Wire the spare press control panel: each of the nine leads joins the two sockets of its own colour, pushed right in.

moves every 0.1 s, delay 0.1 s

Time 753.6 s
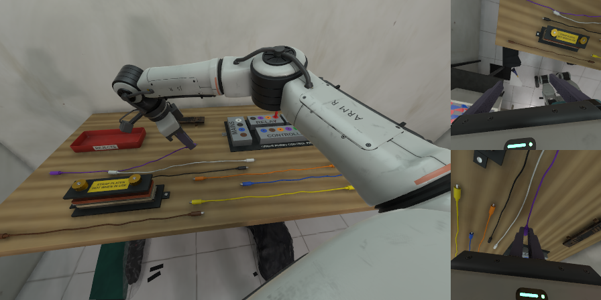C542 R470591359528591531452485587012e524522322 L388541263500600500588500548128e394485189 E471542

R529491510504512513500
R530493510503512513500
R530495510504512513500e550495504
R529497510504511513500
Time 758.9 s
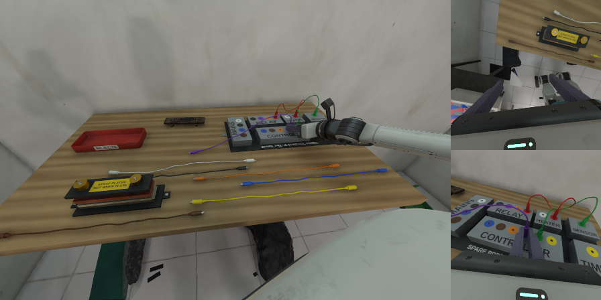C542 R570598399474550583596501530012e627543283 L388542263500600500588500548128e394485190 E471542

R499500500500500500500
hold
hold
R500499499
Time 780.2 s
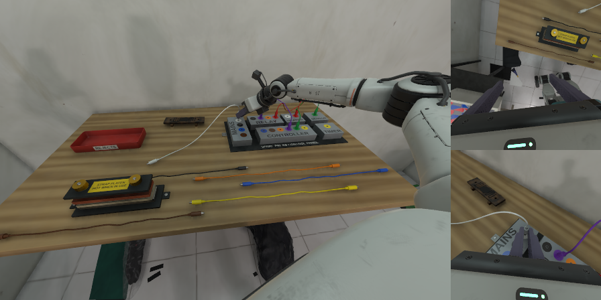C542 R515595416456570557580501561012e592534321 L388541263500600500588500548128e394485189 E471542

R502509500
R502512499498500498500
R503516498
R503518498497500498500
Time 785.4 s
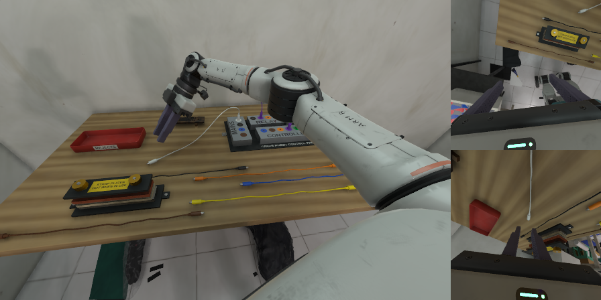C542 R439585359443576471555509417030e532534326 L388541263500600500588500548128e394485189 E471542

R481528489492506502500
R488525494497503501500
R495514497
R499505499
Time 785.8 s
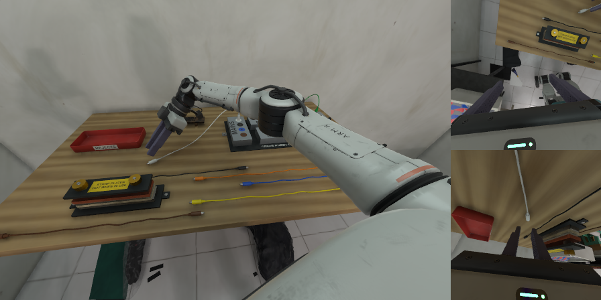C542 R431597354438571467546500411030e528542325 L388541263500600500588500548128e394485189 E471542

hold
hold
R500511501500501500500
R500522501
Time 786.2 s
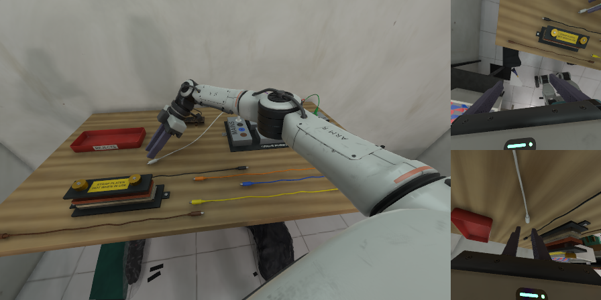C542 R431598354437571467546500411030e528543325 L388541263500600500588500548128e394485189 E471542

R500524500500501500500
R500518500
R500510500
hold
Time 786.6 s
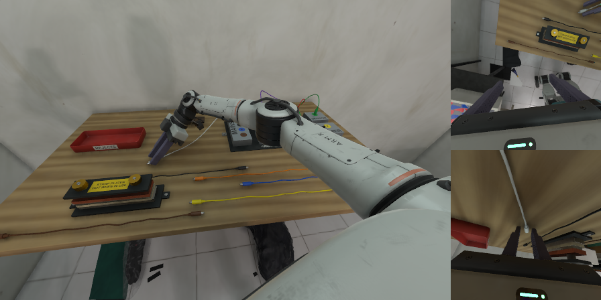C542 R431607354437571468545500411030e527548324 L388541263500600500588500548128e394485189 E471542

hold
R500501500500500500470
hold
hold
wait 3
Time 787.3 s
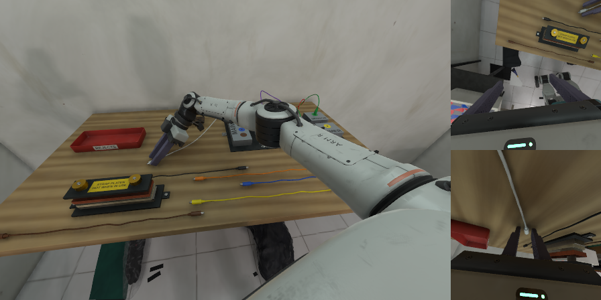C542 R431608354437570468545500411030e527548324 L388541263500600500588500548128e394485189 E471542

hold
hold
hold
hold
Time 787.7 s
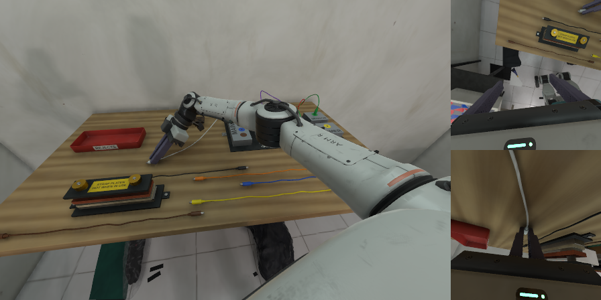C542 R431608354437571468545500411012e527548324 L388541263500600500588500548128e394485189 E471542

R502491502
R506479503501500500500
R514466506503499499500
R522461509504497497500
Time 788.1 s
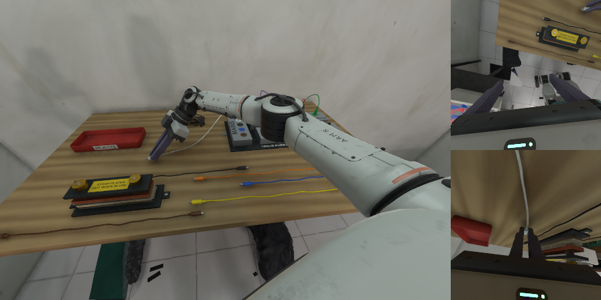C542 R433602355437571469545501411012e530545326 L388541263500600500588500548128e394485189 E471542

R531463512507495495500
R539470513510493493500
R546478515512492491500
R549484516512492491500
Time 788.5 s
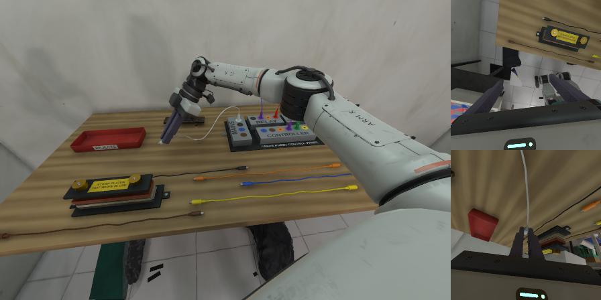C542 R448587361445580474552508415012e540534329 L388541263500600500588500548128e394485189 E471542

R551490517512492491500e528478500
R552493518513491491500
R552493518513491491500
R552493517513492490500
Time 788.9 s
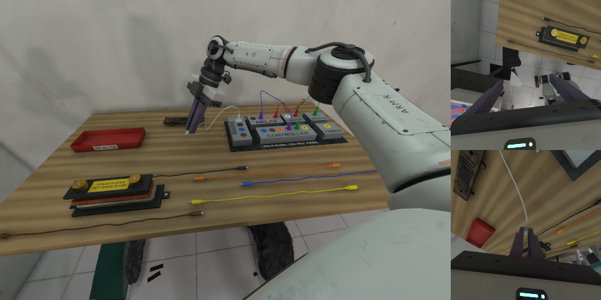C542 R470582368459590485564517425012e553524329 L388541263500600500588500548128e394485189 E471542

R552493517513492490500
R552493518514492491500
R553493518513492491500
R553493518513492491500
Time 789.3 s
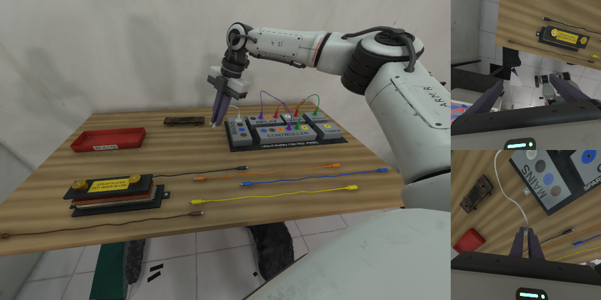C542 R494579376473596501575522438012e567519327 L388541263500600500588500548128e394485189 E471542

R552494518513492490500
R552494517513492490500
R552493517513492491500e532496487
R552493518513492491500e532498485
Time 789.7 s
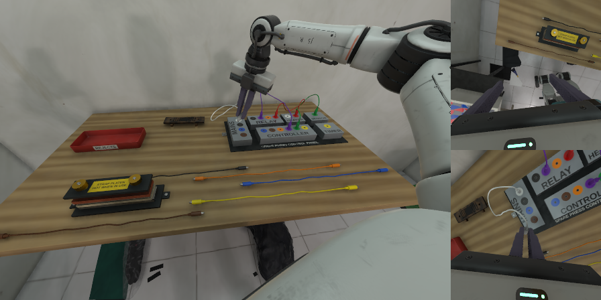C542 R517576384486597518585522453012e581517323 L388541263500600500588500548128e394485189 E471542

R552493518513492491500e531502485
R551494518513492491500
R551493518514492491500
R552494518514492491500
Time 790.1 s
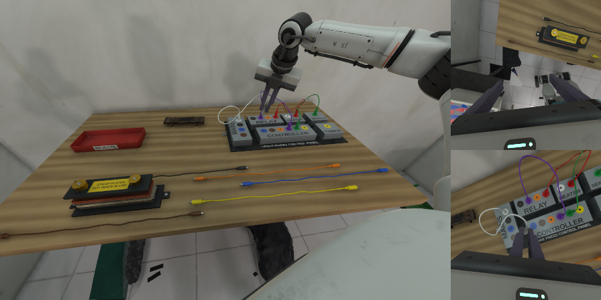C542 R540573392495593537593518468012e595518316 L388541263500600500588500548128e394485189 E471542

R551495519513493491500
R550497521513493491500
R547503526513492491500
R541509531513492491500
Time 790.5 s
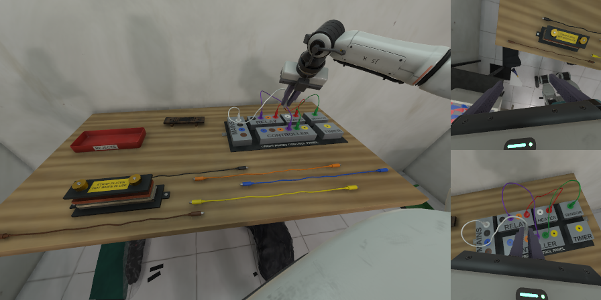C542 R562571402501584555598510483012e608525308 L388541263500600500588500548128e394485189 E471542

R532518536512493492500e506507495
R522525539511494493500e498504503
R513528538508496495500e491503509
R509531532505498497500
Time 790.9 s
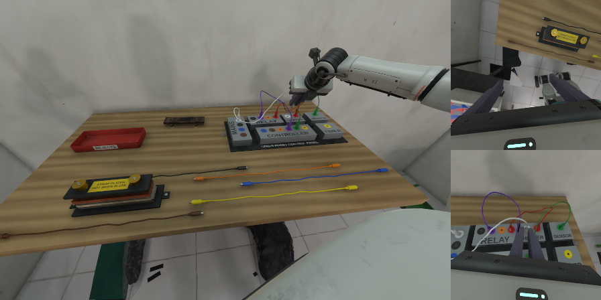C542 R575580418504573568600500494012e611529306 L388541263500600500588500548128e394485189 E471542

R505527522503499499500
R502522512
R500513505
hold
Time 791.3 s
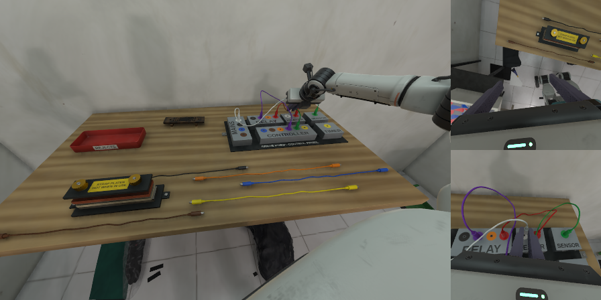C542 R577591426504571571600499495012e606530311 L388541263500600500588500548128e394485189 E471542

hold
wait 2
R499503501501500501500
R498507501
R499509500
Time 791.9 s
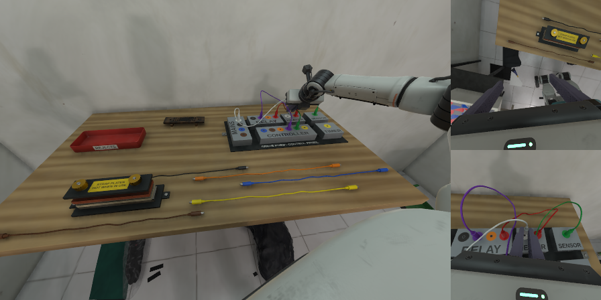C542 R577592426504570571600500495012e606531311 L388541263500600500588500548128e394485189 E471542

R500508500
R501508500
R502508499499500499500
R503512499498500499500
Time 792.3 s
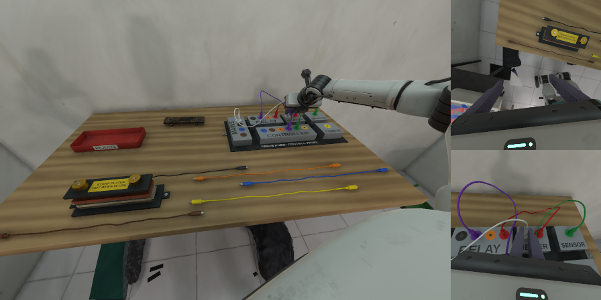C542 R577595427503570572600500495012e605531312 L388541263500600500588500548128e394485189 E471542

R504515499497501500500
R503516499497501500500
R504519498
R505519498496500499500
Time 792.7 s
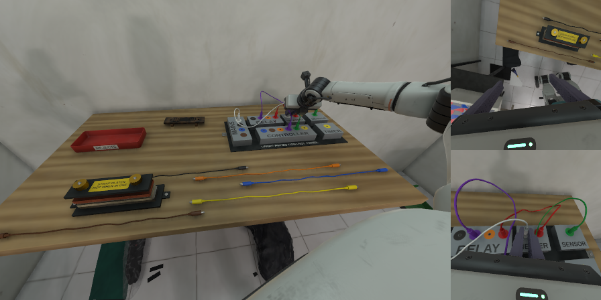C542 R577597427504570571600500495012e605532313 L388541263500600500588500548128e394485190 E471542

R506521497
R506522497494501499500
hold
hold
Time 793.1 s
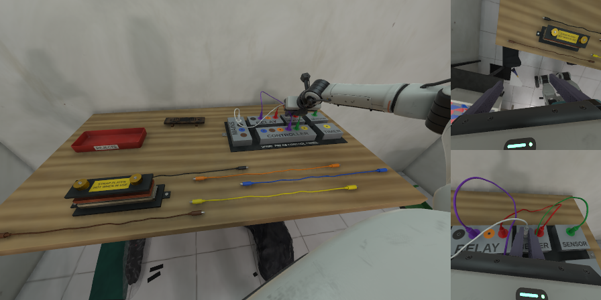C542 R577597427503570572600500495012e605532313 L388541263500600500588500548128e394485190 E471542

R503511499497500499500
R500502501499500500510
R500500501
R500500501500500500500
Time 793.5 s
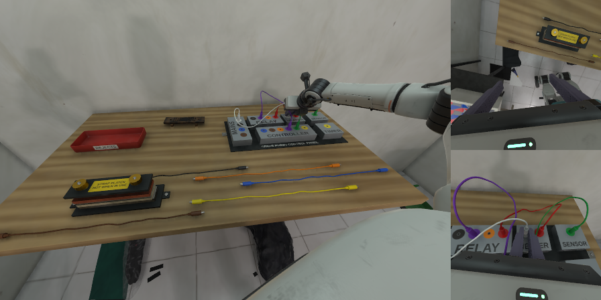C542 R577597426503570572600500495012e605532312 L388541263500600500588500548128e394485189 E471542

R500500501500500500500
hold
hold
R499499499
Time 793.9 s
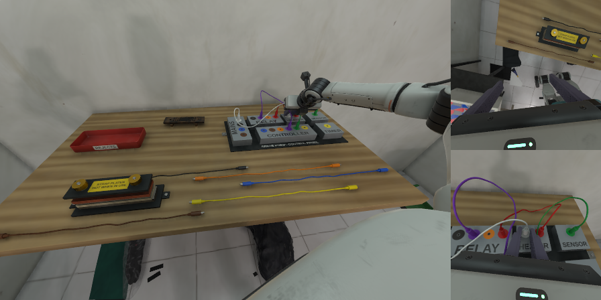C542 R577597426503570571600500495022e605532312 L388541263500600500588500548128e394485189 E471542

R499491492
R499483483500500500504
R500474474499498499500
R499469469497496497500
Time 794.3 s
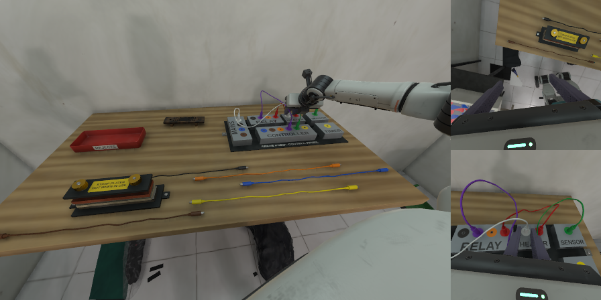C542 R577593423503570571600500495026e608532309 L388541263500600500588500548128e394485189 E471542

R498470470494492493500
R497474473491489491500
R495479475490488490500
R493482475490488490500
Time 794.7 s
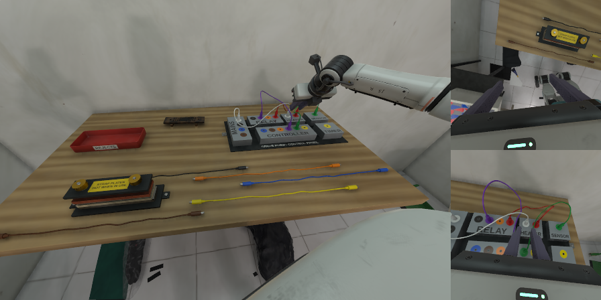C542 R576580410502575566599491507026e615533302 L388541263500600500588500548128e394485189 E471542

R491484476490488490500
R489486476490488490500
R486488476490488489500
R484491476490489489500
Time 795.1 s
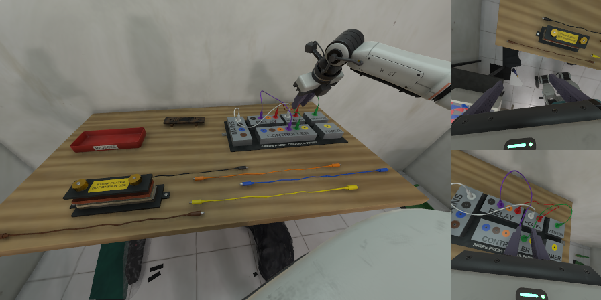C542 R572573399503583555594479527026e614530302 L388541263500600500588500548128e394485189 E471542

R482494476490489490500
R480496477490488490500
R478499478490488490500
R477501479491488490500e484483511
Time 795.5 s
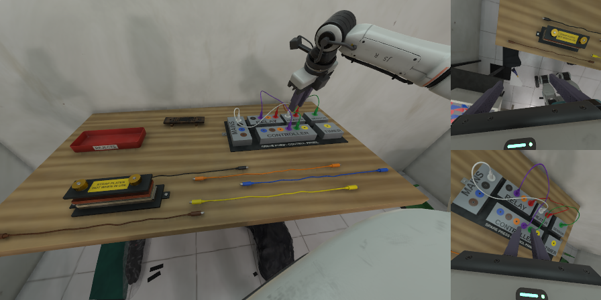C542 R564570388508590543583469547026e610526306 L388541263500600500588500548128e394485189 E471542

R477503480491488490500e483484511
R477503481490489490500
R477504481490489491500
R476504481490488491500
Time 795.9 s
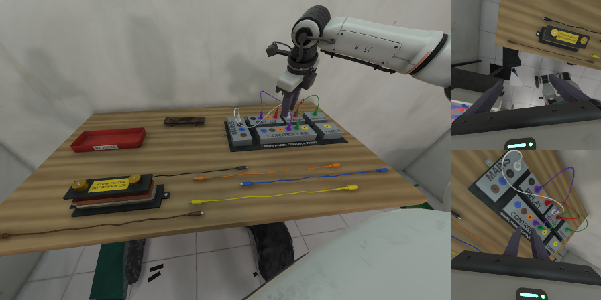C542 R554571379516593533567465565026e602519312 L388541263500600500588500548128e394485189 E471542

R476504480490488490500
R477504480491488490500
R477504481491488490500
R477503481490488490500
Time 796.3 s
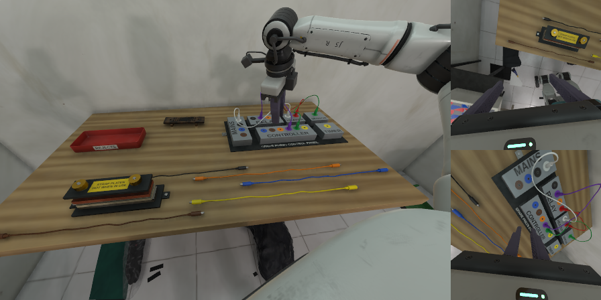C542 R544572370525594523548467581026e592515317 L388541263500600500588500548128e394485189 E471542

R476504481490488490500e469490510
R476505481491488491500e468491509
R477507481491489491500
R478509481491489490500e464494507
